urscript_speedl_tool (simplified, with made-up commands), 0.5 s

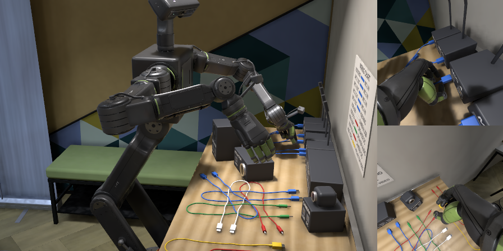R 219 505 1149, 38 84 39, 42 22 -88, 19, tips 15 30 125, 21 64 125, 4 64 125, -12 65 122, -27 67 109. L 483 764 1823, 41 91 -8, -23 2 -97, 10, tips 17 -29 106, 17 -66 108, 6 -43 73, -10 -40 63, -21 -40 57. Base. Camera 794, 0 35 94, 100 0 0

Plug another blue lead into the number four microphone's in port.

right: speedl(in_tool([0.000, 0.000, 0.000, 0.00, 0.00, 0.00]), a=5)
right: rq_move(202)
right: set_thumb([0.000, 0.000, 0.000])
right: set_index([0.000, 0.000, 0.000])
right: set_middle([0.000, 0.000, 0.000])
right: set_ring([0.000, 0.000, 0.000])
right: set_little([0.000, 0.000, 0.000])
left: speedl(in_tool([-0.003, 0.000, -0.001, -0.01, 0.01, 0.01]), a=5)
left: rq_move(227)
left: set_thumb([0.000, 0.000, 0.000])
left: set_index([0.000, 0.000, 0.000])
left: set_middle([0.000, 0.000, 0.002])
left: set_ring([0.000, 0.001, 0.003])
left: set_little([-0.001, 0.001, 0.003])
set_base([0.000, 0.000, 0.000])
